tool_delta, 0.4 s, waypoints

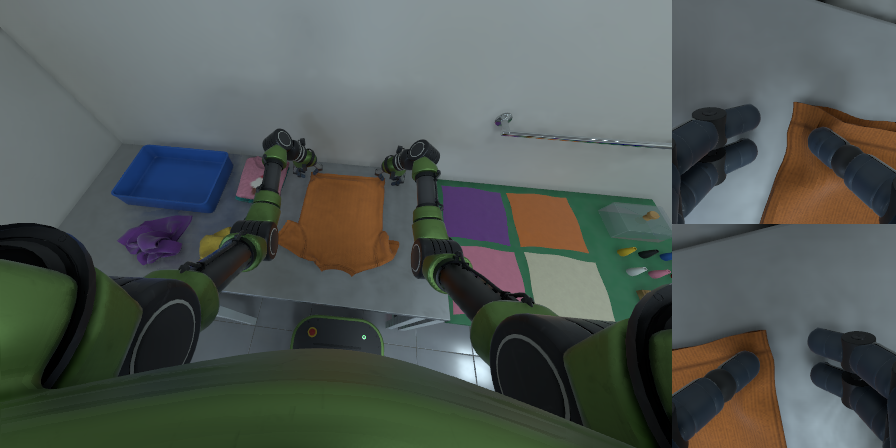R 215 758 605, 3 97 26, 97 3 -24, 29, tips 0 -24 145, 12 23 146, -12 23 146. L -113 758 641, 2 97 26, 100 -3 3, 29, tips 0 23 145, 12 -22 146, -12 -23 146. Base. Head 5 62. Camera 784, 0 88 47, 100 0 0

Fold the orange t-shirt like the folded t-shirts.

R504505468500499501501t500499500i500501500m500500501 L505497467500499501501t500501501i500500501m500500501 B500500500
